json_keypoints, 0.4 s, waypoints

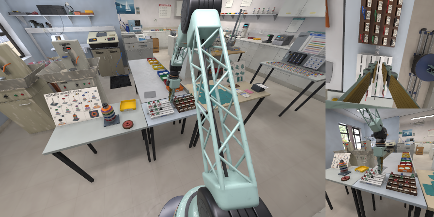R 867 -186 141, 1 6 -100, -100 0 -1, 18. Camera 59 182 786, 72 -25 -65, -33 -94 0
{"arm": {"points": [865.8, -192.8, 261.1, 885.6, -185.8, 141.5, 847.6, -185.7, 141.2]}}

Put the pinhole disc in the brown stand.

{"arm": {"points": [867.4, -97.0, 248.7, 886.2, -95.5, 128.6, 848.2, -95.3, 128.7]}}
